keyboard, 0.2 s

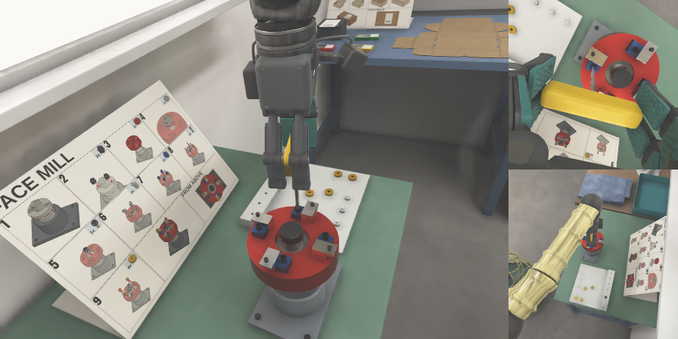R 18 262 357, 0 100 0, -24 0 -97, 82. Base. Camera 522, -8 61 79, 99 14 0

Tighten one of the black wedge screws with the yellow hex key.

> e23 x10
